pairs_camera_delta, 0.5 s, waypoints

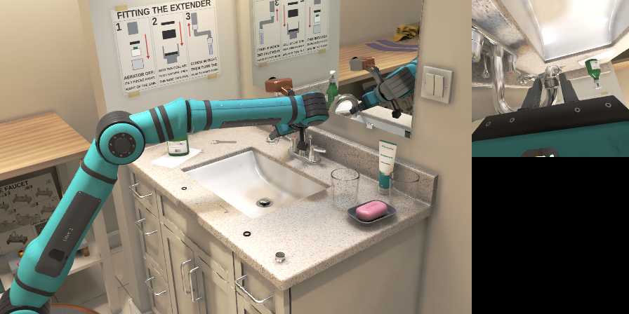R 139 -73 1645, -37 30 88, -86 25 -45, 35. Base. Camera 733, -6 -91 -41

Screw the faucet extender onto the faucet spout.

position x=-11 y=-3 z=-3 rotation rx=-7.2 ry=+50.6 rz=+21.9 | base forward=+0 left=+0 turn_left=+0.0
